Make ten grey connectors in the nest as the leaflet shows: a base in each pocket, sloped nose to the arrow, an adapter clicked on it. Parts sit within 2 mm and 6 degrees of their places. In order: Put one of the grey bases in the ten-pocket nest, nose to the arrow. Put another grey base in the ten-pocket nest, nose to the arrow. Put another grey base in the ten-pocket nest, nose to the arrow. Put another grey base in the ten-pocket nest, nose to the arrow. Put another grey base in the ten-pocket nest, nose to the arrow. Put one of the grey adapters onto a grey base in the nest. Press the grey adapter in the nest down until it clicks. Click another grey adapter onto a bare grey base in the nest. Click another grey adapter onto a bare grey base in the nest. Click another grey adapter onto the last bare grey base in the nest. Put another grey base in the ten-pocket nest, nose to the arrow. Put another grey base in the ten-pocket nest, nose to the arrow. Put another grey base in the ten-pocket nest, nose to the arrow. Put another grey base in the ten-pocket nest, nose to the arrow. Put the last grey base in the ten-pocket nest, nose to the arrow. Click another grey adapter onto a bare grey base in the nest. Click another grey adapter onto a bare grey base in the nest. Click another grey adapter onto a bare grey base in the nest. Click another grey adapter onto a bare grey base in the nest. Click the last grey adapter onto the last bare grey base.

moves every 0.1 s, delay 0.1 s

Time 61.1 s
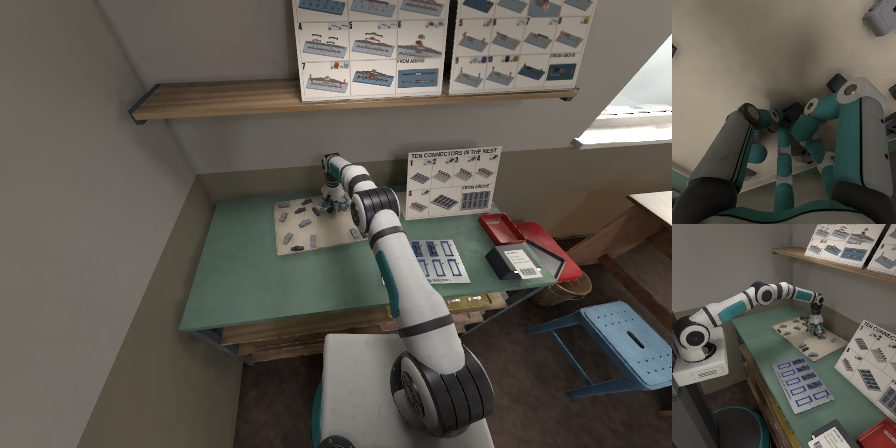C550 R492689435500600500472500596012t500485647i525492608m508510646r493511647l475491608e519595342

R519476491500508500500
R531483485500513500500
R541490480500517500500
R550495476500522500500
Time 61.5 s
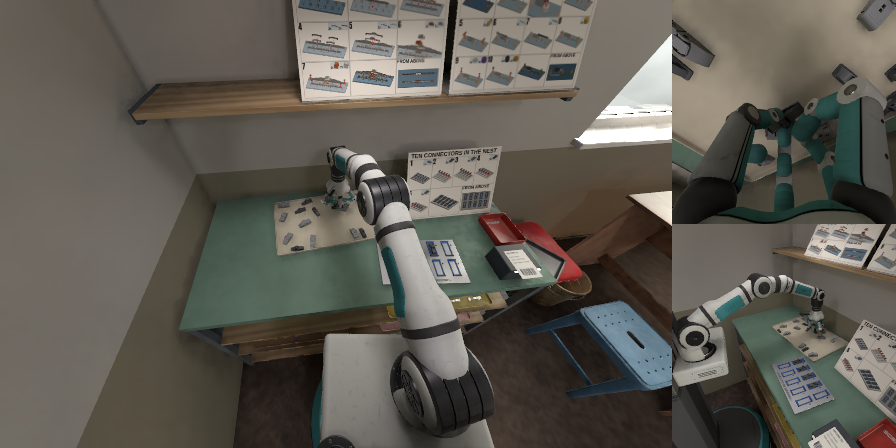C550 R500681432500600500483500599012t500485647i525492608m508510646r493511647l475491608e523583339

R553497474500525500500
R555498473499526500500
R555498473499527500500
R555499474500527500500
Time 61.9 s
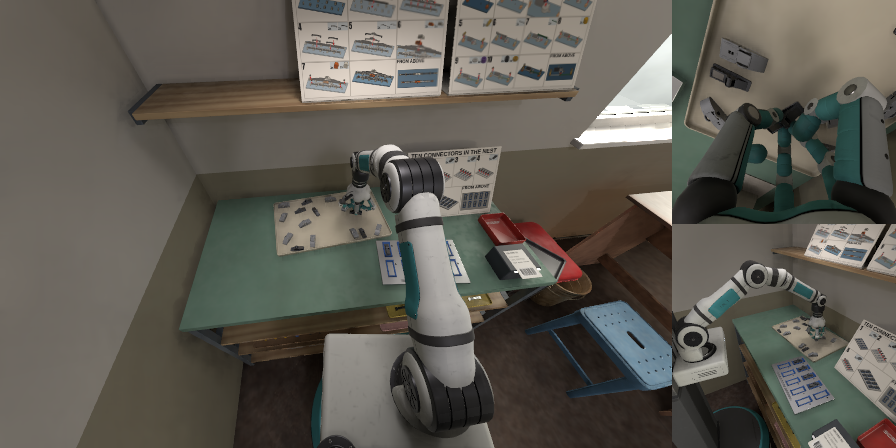C550 R521680422499600500519500598012t500485647i525492608m508510646r493511647l475491608e533568333

R555499474500527499500
R555499474499527499500
R555499474499527500500
R555499473500527500500
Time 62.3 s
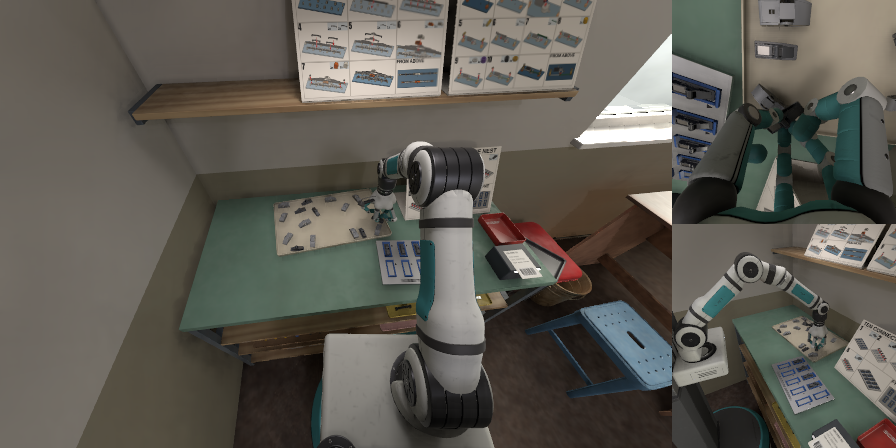C550 R545680411500600500556500583012t500485647i525492608m508510646r493511647l475491608e544559327

R555499473500527499500
R555499474499527499500
R555499474499527500500
R554499474500527500500
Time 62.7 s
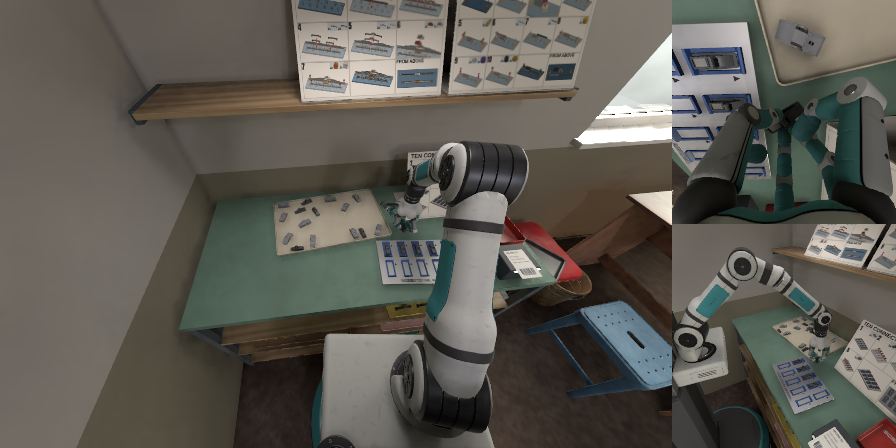C550 R568680400500600500584500554012t500485647i525492608m508510646r493511647l475491608e554554321

R554499474500526499500
R551500475500523499500
R547501477500519500500
R541502480499514500500
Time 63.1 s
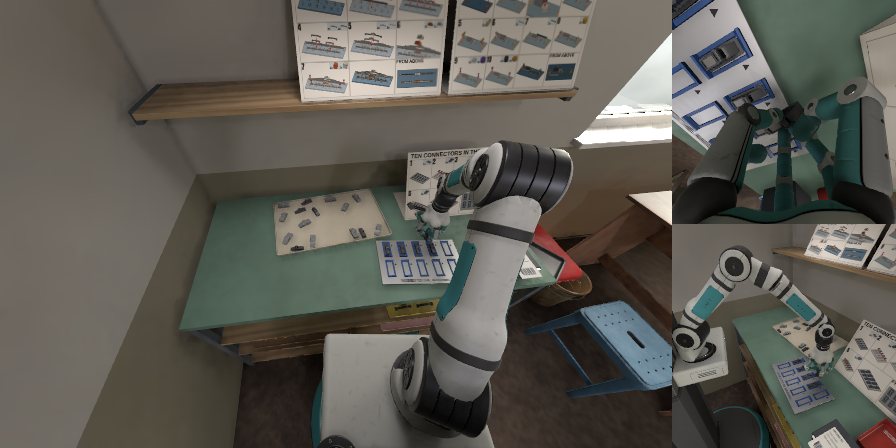C550 R591680389499600500598501518012t500485647i525492608m508510646r493511647l475491608e564552316

R535504483499510499500
R528506486500505499500
R521507489
R514506492
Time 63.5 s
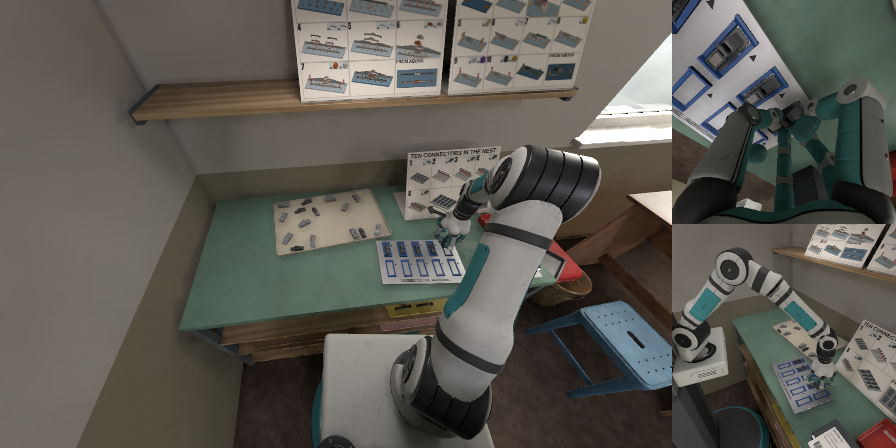C550 R607682382499600500600501503012t500485647i525492608m508510646r493511647l475491608e571553314

R509505495
R504502498
R501500499
hold
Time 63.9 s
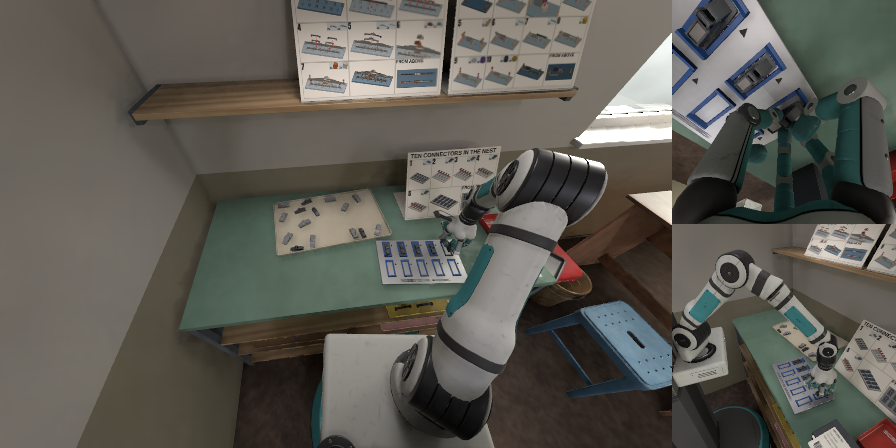C550 R611684380500600500600501503012t500485647i525492608m508510646r493511647l475491608e573554314

hold
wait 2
R498499500
hold
hold
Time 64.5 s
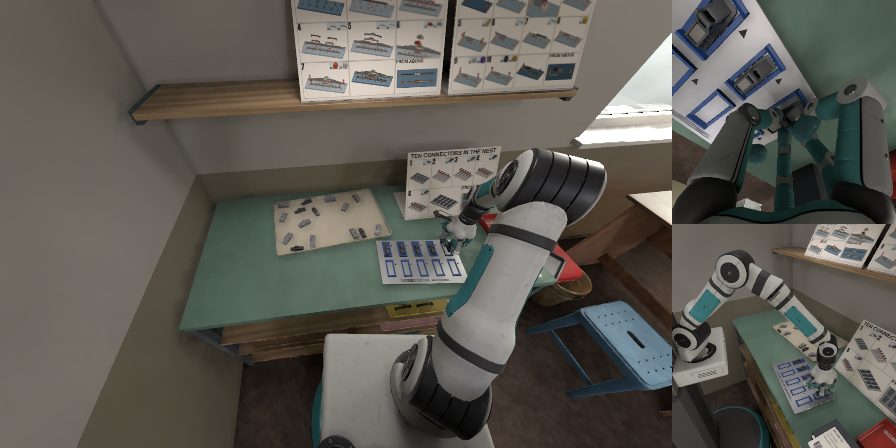C550 R611684380500600500600500503012t500485647i525492608m508510646r493511647l475491608e573554314

hold
R500503499498502501500
R501506499497504502500
R501508500497504502500
R500507500498502501500
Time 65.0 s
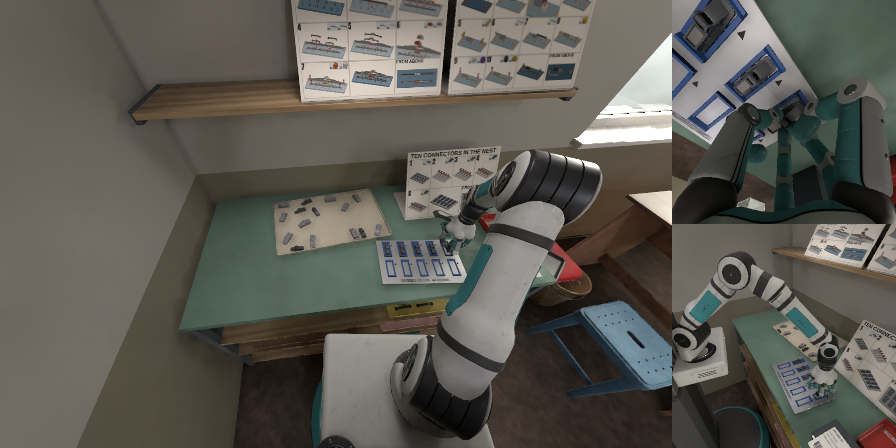C550 R611686380498600497600502500012t500485647i525492608m508510646r493511647l475491608e574556315

R500505499
R500503499
R500502499
hold
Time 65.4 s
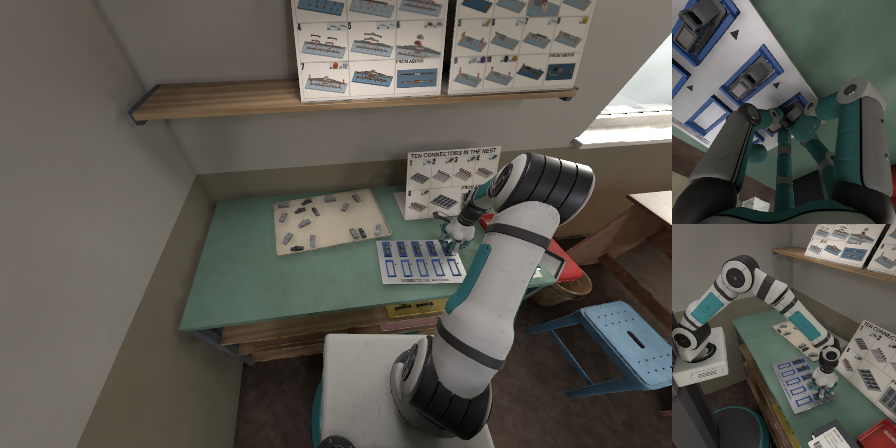C550 R611689380497600495600503498012t500485647i525492608m508510646r493511647l475491608e575558317

R499500499
hold
hold
hold
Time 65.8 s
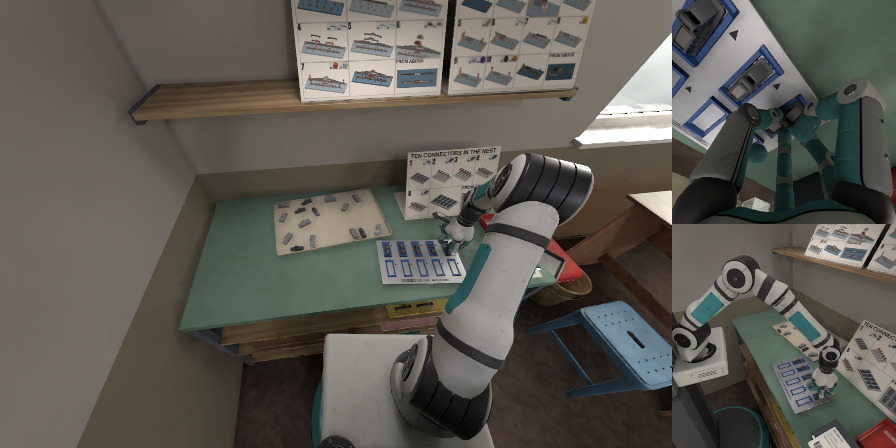C550 R611689380497600495600503498012t500485647i525492608m508510646r493511647l475491608e575558317

Rt500486499m505507500r495507500
Rt500489498
Rt500489497m505507500
Rt500494500m505507499r494507500
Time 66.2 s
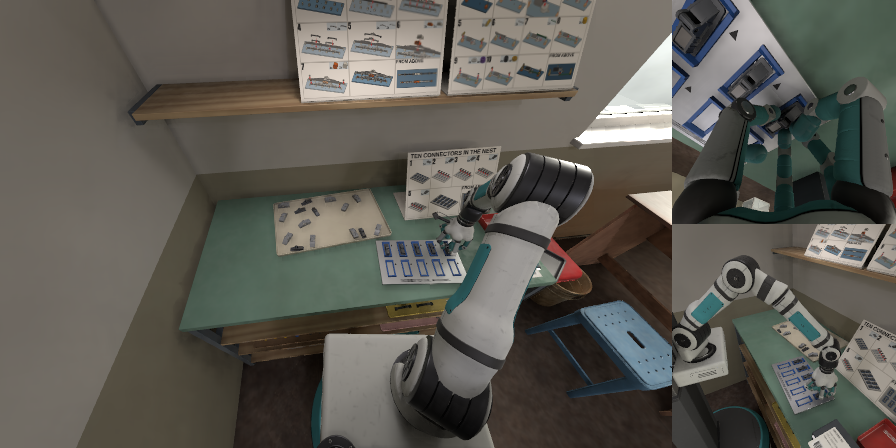C550 R611689380497600495600503498023t500476646i525492608m510514645r491514646l475491608e575558317

Rt500498502m504507501r495506500
Rt500501502m503505501r497504500
Rm501502502
hold
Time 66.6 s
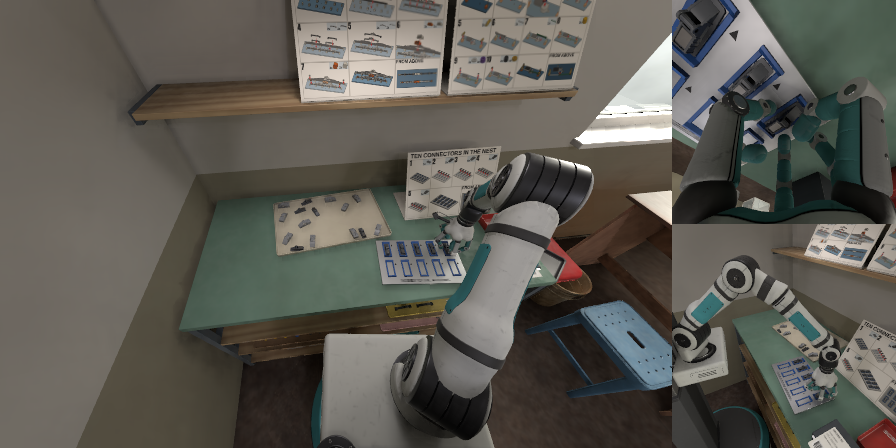C550 R611689380497600495600503498038t500472646i525492608m515521645r485521646l475491608e575558317

hold
R500489499
R498479500500501500500
R489477503500502500500
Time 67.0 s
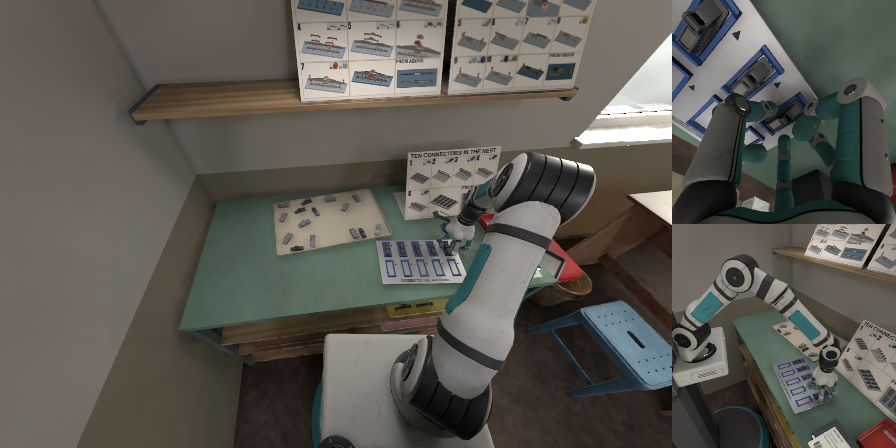C550 R611686380497600496600503498037t500473646i525492608m515521647r485522646l475491608e575557316

R477482507500503500500
R464489513501505499500
R454495517501507499500
R446498519501509499500
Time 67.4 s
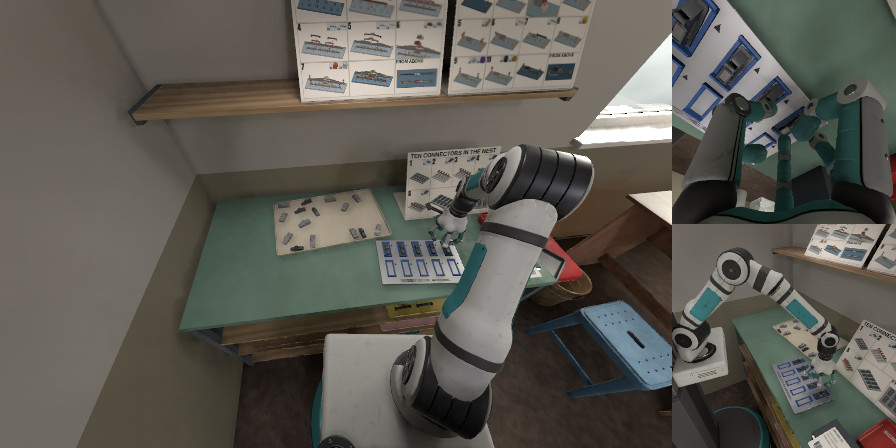C550 R599680385498600496600502492037t500473646i525492608m515521647r485522646l475491608e569553315

R442498521501511499500
R440498521502511499500
R441499521502511500500
R444500520501510500500
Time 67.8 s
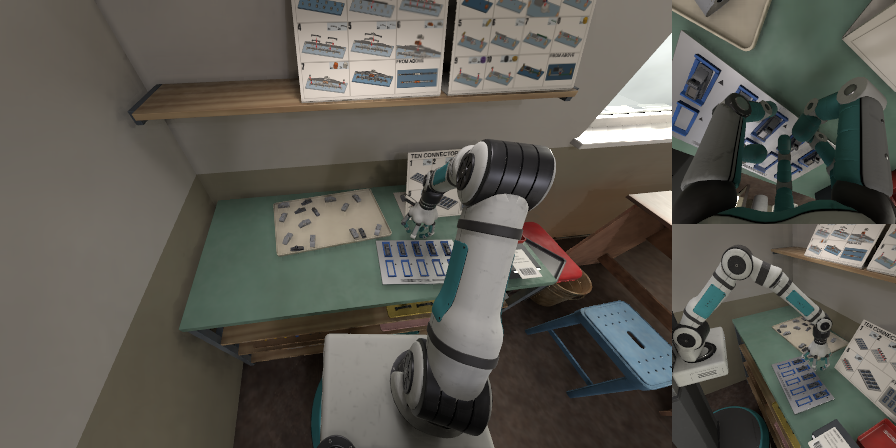C550 R574680394500600498597500476037t500473646i525492608m515521647r485522646l475491608e558552318

R448500519501508500500
R455501516501506500500
R462501513501504500500
R469503510501502500500
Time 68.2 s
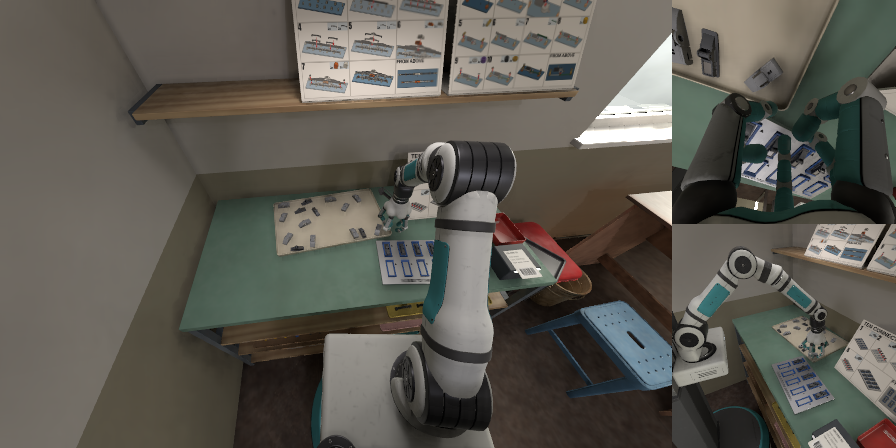C550 R553680402500600499594499466037t500473646i525492608m515521647r485522646l475491608e548554322

R476504508
R484504505
R490503503
R495501501
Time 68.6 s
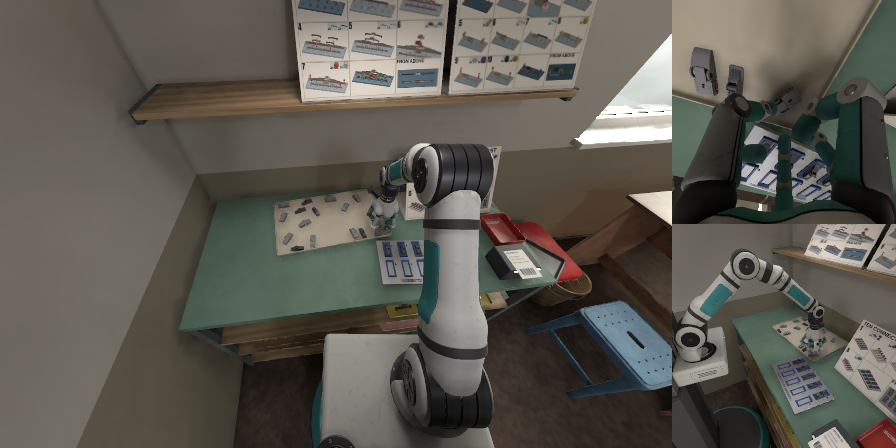C550 R544682405501600500594499465037t500473646i525492608m515521647r485522646l475491608e543557324

hold
hold
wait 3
R502499499
hold
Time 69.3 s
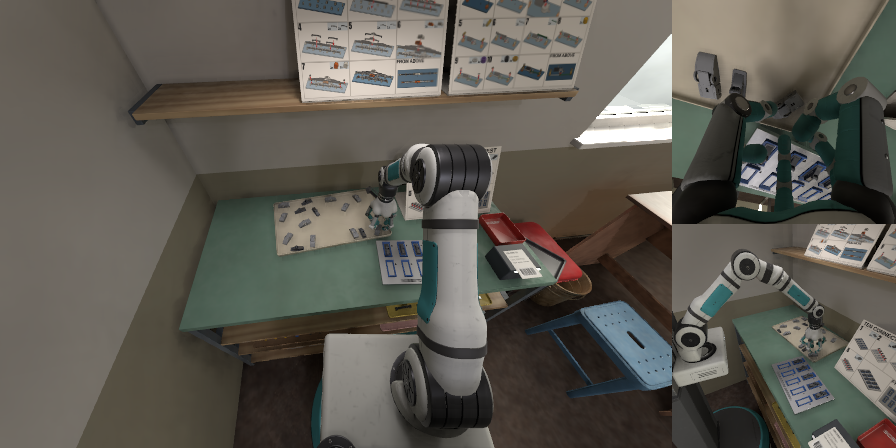C550 R543682405500600500594500465037t500473646i525492608m515521647r485522646l475491608e543557325

hold
hold
R501507500
R501516500
R502518499
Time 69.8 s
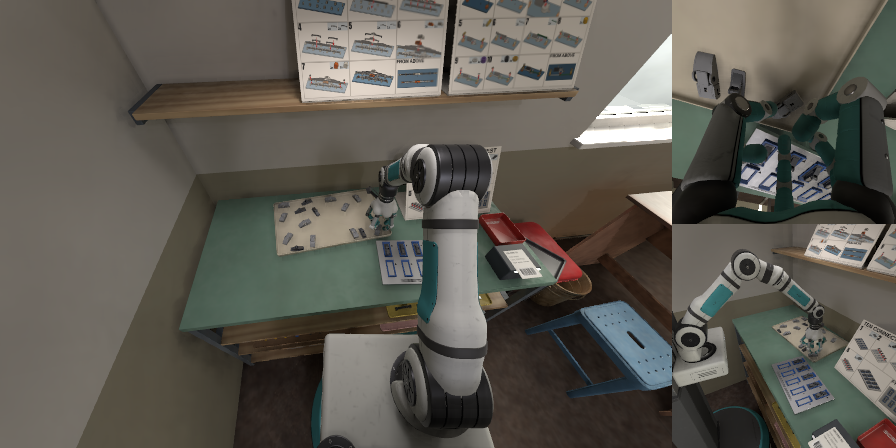C550 R543683405500600500594500465037t500473646i525492608m515521647r485522646l475491608e543558325

R501514499
R501509499
R500506499
R501503499
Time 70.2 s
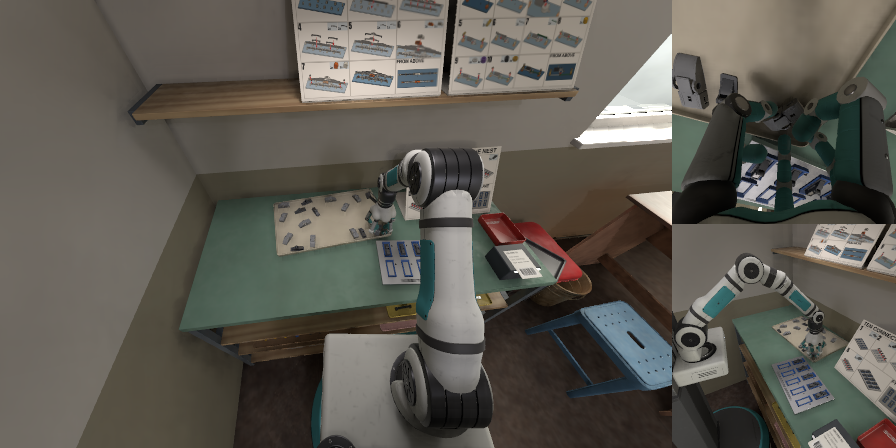C550 R543690405500600500594500465037t500473646i525492608m515521647r485522646l475491608e543561328

hold
hold
Rr499500501
Rt500508500m495493500r503495501
Rr504492500
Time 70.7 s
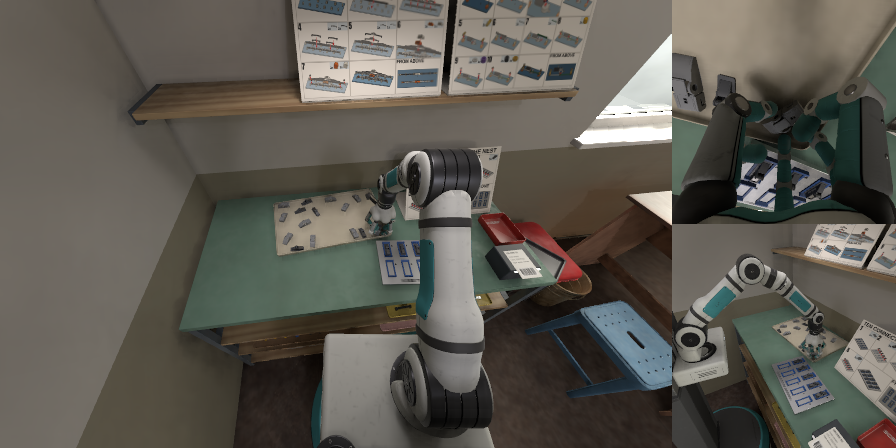C550 R543691405500600500594500465037t500473646i525492608m515521647r485521647l475491608e543562328

Rm495493500r504492500
Rt500503500r505493499
Rt500503500m497496499r504495499
Rt500504500m496494498r506494498
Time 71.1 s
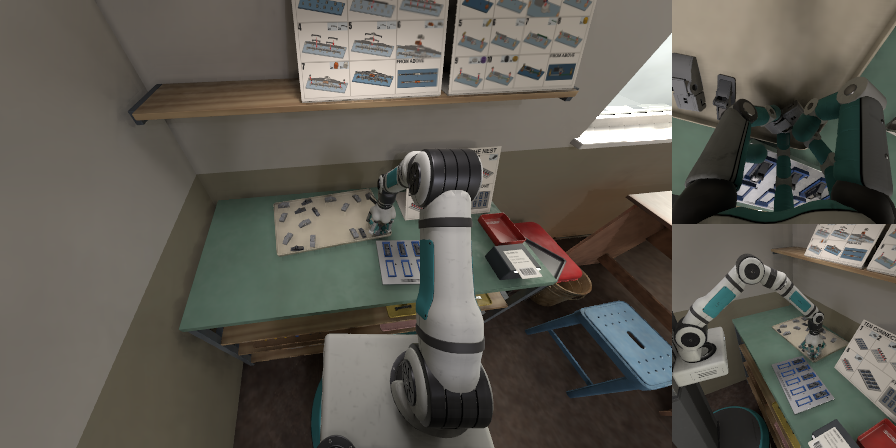C550 R543691405500600500594500465022t500480647i525492608m511515647r489515648l475491608e543561328

Rt500506499m495493498r506493497
Rt500508498m495492497r505492496
Rt500509496m496492496r504492495
Rt500511494r501493495
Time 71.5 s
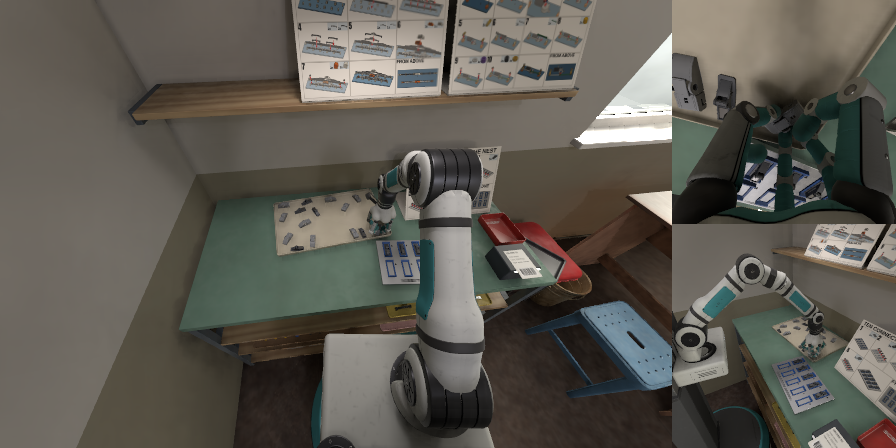C550 R543691405500600500594500465018t500480648i525492608m508513648r493513647l475491608e543561328

hold
hold
hold
R501495499
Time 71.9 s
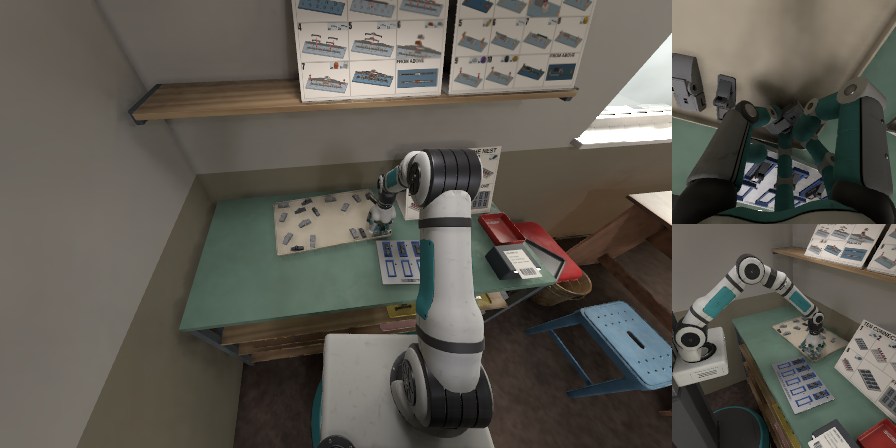C550 R543691405500600500594500465018t500481648i525492608m508513647r492513646l475491608e543561328

R501490499500499500500
R501486499500494500500
R501484499500488501500
R505483498500482501500
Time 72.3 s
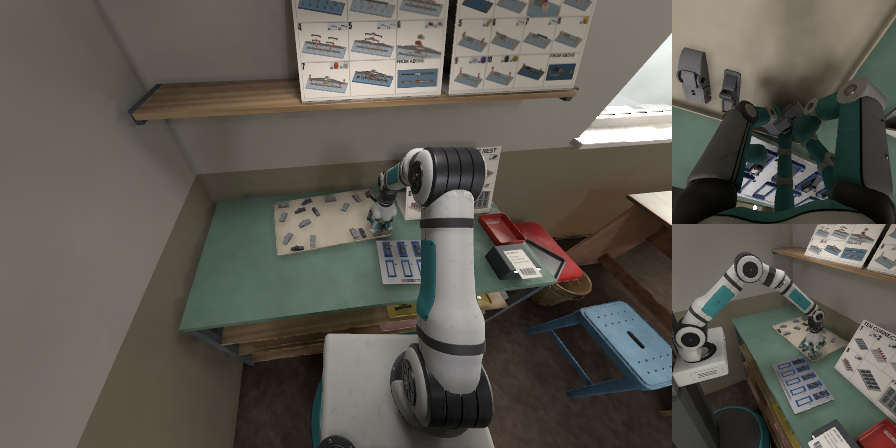C550 R543687405500600500596500471018t500481648i525492608m507513647r492513646l475491608e543560327

R510483496500476500500
R516487493500469500500
R522490491500464500500
R525494490500461500500
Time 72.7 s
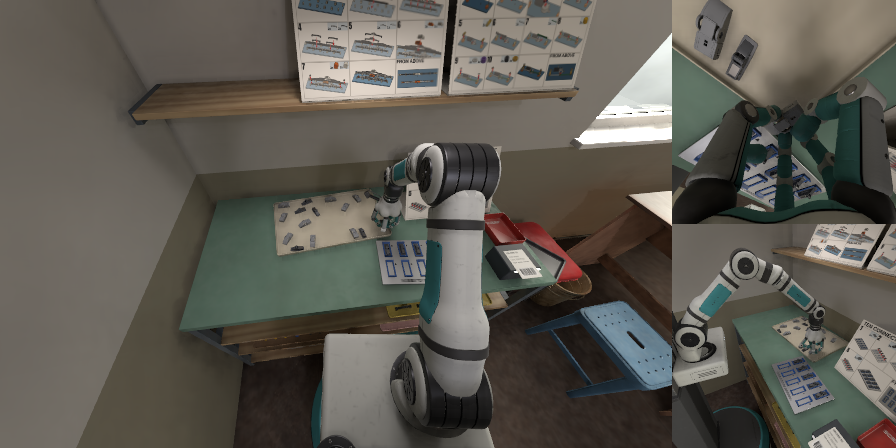C550 R548681404500600500600500510018t500481648i525492608m507513647r492513646l475491608e545556324

R525495490500460500500
R526497490500461500500
R526498490500461500500
R526499490500460500500
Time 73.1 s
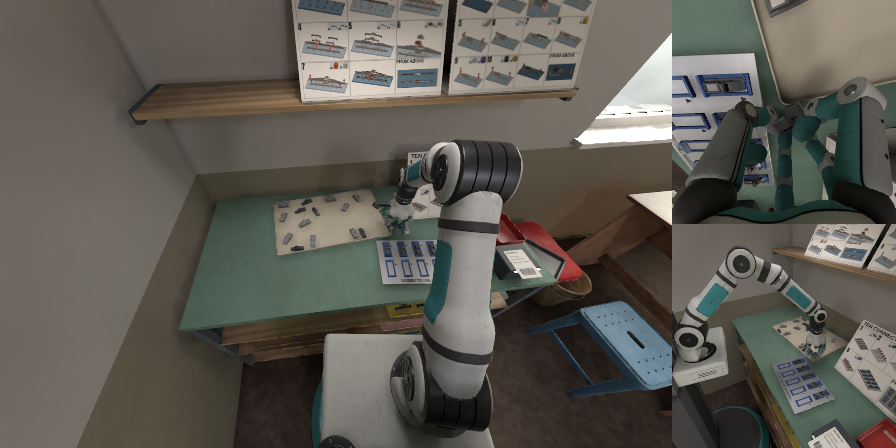C550 R558680400500600500582500557018t500481648i525492608m507513647r492513646l475491608e549553321

R525499490500460500500
R525499489500461500500
R525499490500461500500
R525499490500460499500
